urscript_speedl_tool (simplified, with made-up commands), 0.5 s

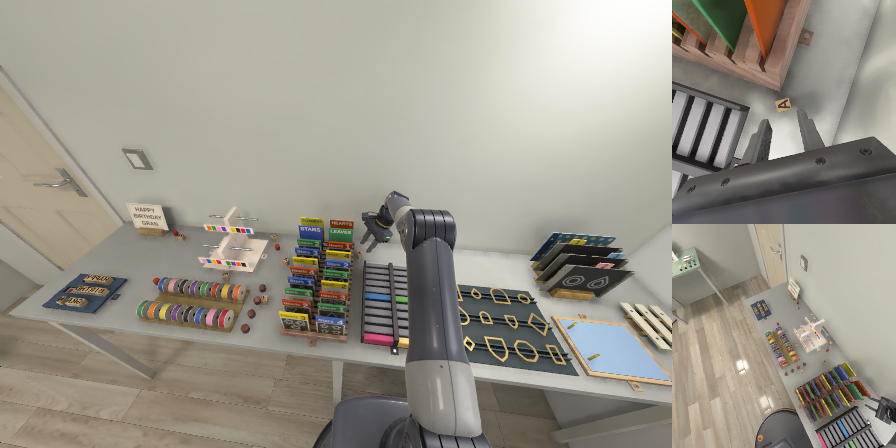R 124 663 638, -41 91 -7, -45 -14 88, 36. Base. Camera 730, 0 65 76, 100 0 0

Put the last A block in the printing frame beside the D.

speedl(in_tool([0.009, 0.004, 0.086, 0.01, 0.00, -0.02]), a=5)
rq_move(172)
set_base([0.000, 0.000, 0.000])
